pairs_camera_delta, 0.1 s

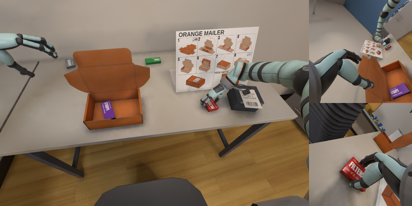R 281 2 716, -1 60 80, -95 23 -19, 50, tips 12 7 104, 18 69 105, 3 69 105. L -302 -105 375, 34 36 87, -77 64 3, 69, tips 13 2 104, 18 -80 105, 3 -80 105. Base. Head -8 49. Camera 588, 1 -60 -80

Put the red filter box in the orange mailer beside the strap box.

R: position x=+1 y=-28 z=-35 rotation rx=+0.1 ry=+0.0 rz=+0.0 grip=-15 thumb thumb_x=+1 thumb_y=+12 thumb_z=-1 index index_x=+0 index_y=-8 index_z=-1 middle middle_x=+0 middle_y=-5 middle_z=-1 | L: position x=+0 y=+0 z=+0 rotation rx=+0.1 ry=+0.0 rz=+0.0 grip=+1 thumb thumb_x=+0 thumb_y=-1 thumb_z=+0 index index_x=+0 index_y=+0 index_z=+0 middle middle_x=+0 middle_y=+0 middle_z=+0 | base forward=+0 left=+0 turn_left=+0.0
